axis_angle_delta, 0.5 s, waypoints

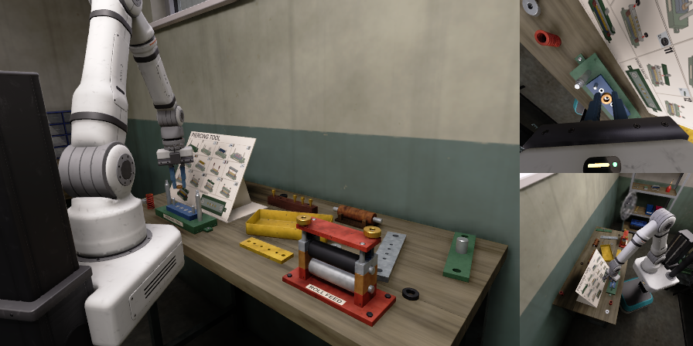R 458 30 110, 0 -1 -100, 42 -91 1, 19. Base. Camera -494 -453 402, 95 20 -25, 20 -98 -5

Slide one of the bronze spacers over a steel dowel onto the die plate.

position: -0.5 2.4 -2.8; rotation: 0.76 -0.44 0.47 0.7; gripper: 0.0
base: 0.0 0.0 0.0
